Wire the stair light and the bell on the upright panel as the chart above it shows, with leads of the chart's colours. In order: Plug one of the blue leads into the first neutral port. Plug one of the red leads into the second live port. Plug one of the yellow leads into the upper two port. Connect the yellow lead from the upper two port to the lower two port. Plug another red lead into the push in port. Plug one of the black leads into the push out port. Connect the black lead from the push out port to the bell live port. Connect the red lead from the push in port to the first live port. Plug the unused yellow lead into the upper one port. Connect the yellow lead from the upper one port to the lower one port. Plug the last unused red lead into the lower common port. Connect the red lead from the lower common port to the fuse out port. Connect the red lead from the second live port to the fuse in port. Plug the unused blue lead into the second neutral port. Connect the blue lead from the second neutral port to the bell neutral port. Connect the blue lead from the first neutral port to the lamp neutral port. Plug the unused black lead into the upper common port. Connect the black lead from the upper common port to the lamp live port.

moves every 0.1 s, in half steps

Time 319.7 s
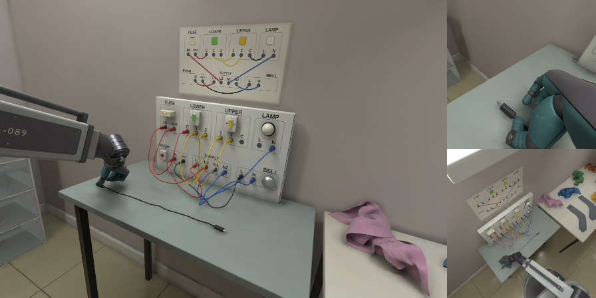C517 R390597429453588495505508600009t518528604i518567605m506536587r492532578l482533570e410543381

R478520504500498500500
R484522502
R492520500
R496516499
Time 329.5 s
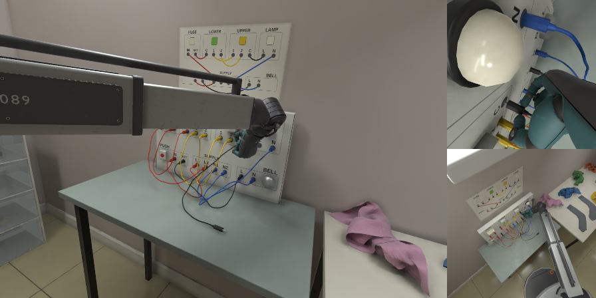C517 R513549434443518580528596498000t517532605i520560603m507533571r492529565l482530558e511514378

R490502488t501506499
R496502493i499501501
Rt501504499
Rt500502500
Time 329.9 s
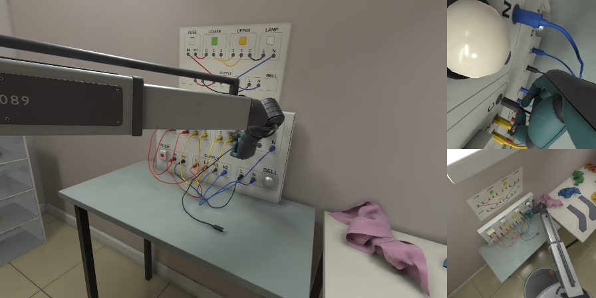C517 R512549432443518580528596498000t518538604i519562604m506536587r492532578l482532570e510514377

R502500501t500502500
Rt500499499i500498499
Rt501504496i501493496m500498497r500499497l501500498
Rt501508494i502489494m500498496r500499496l501499496
Rt501510494i502490494m500498496r500499496l502499496
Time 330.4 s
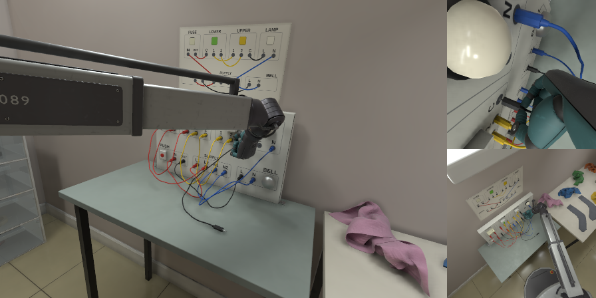C517 R512549433442518580528596498000t518539603i519557602m506535584r492531576l482532568e510514377

R503498503t502511494i502490495m500498496r500499496l502499496
R504498505t502512494m500498496r500499496l502500496
R503496510m500499496r500499496l501499496
R504496513t502511493m500499496r500499496l501499496
